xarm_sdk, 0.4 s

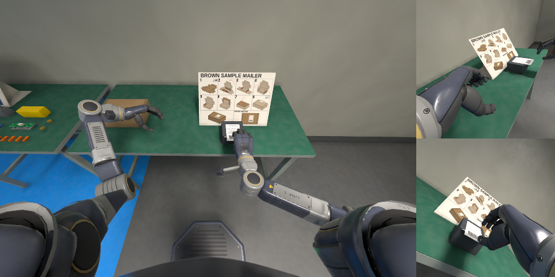R 488 -127 133, 71 0 -71, 71 0 71, 26, tips 15 26 125, 21 67 126, 4 67 125, -12 68 122, -28 70 109. L 558 240 172, -6 -54 -84, -80 53 -29, 60, tips 15 -9 124, 21 -84 125, 4 -84 125, -12 -85 122, -27 -87 110. Base. Head 0 53. Camera 107 -4 646, 61 0 -80, 0 -100 0
right.set_servo_cartesian([488.3, -127.4, 132.9, 135.1, -0.2, 90.0])
right.set_gripper_position(230)
right.move_thumb(15.0, 26.2, 124.5)
right.move_index(21.0, 67.1, 125.7)
right.move_middle(4.2, 67.3, 124.8)
right.move_ring(-12.4, 67.7, 121.8)
right.move_little(-27.8, 70.0, 109.4)
left.set_servo_cartesian([557.6, 240.2, 172.4, -161.0, -27.8, -132.7])
left.set_gripper_position(530)
left.move_thumb(15.0, -9.3, 124.2)
left.move_index(21.0, -83.9, 125.2)
left.move_middle(3.8, -84.3, 125.1)
left.move_ring(-12.1, -85.0, 121.9)
left.move_little(-27.2, -86.9, 109.5)
base.move(0.0, 0.0, 0.0)
head.move(-0.1, 52.6)

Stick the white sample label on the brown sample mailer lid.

right.set_servo_cartesian([488.7, -125.6, 132.9, 135.1, 0.0, 89.9])
right.set_gripper_position(227)
right.move_thumb(15.1, 26.1, 124.7)
right.move_index(21.0, 67.3, 125.7)
right.move_middle(4.2, 67.4, 124.6)
right.move_ring(-12.4, 67.6, 121.8)
right.move_little(-27.7, 70.2, 109.3)
left.set_servo_cartesian([558.0, 242.0, 171.7, -160.9, -27.9, -132.7])
left.set_gripper_position(531)
left.move_thumb(15.0, -9.2, 124.2)
left.move_index(20.9, -84.8, 125.3)
left.move_middle(3.9, -83.8, 125.1)
left.move_ring(-12.1, -85.2, 121.9)
base.move(-6.2, -13.3, 0.0)
head.move(-0.2, 52.6)
